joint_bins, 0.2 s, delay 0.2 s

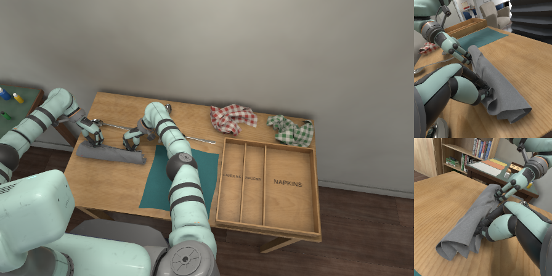R joints 72 3 -62 26 137 -89 -32, 466 73 19, -47 0 -88, 0 100 0, 0, tips 10 45 100, 17 34 101, 3 48 106. L joints 52 38 -42 52 140 -115 -30, 468 230 23, -47 0 -89, 1 100 0, 0, tips 11 -42 100, 17 -45 105, 2 -48 106. Torso joints 269. Base. Camera 56 -245 985, 47 3 -88, 13 -99 3

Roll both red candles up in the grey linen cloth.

130 124 130 117 130 124 123 0 128 128 128 128 128 128 128 128 128 129 126 128 123 128 127 126 0 128 128 128 128 128 128 128 128 128 128 128 128 128
